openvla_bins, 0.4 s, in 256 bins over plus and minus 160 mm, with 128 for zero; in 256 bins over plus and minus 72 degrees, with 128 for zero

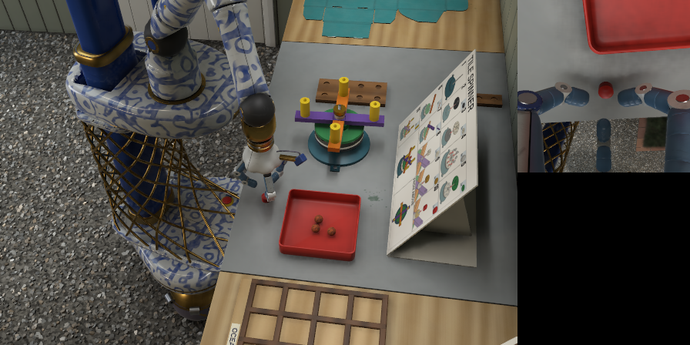R 16 37 1582, 7 67 74, -70 56 -44, 38, tips 0 -27 133, 23 13 132, -23 13 132. Base. Camera 1228, -7 -67 -73

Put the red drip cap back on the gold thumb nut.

130 147 145 128 128 128 67 128 128 128 128 128 128 128 128 128 128 128 128
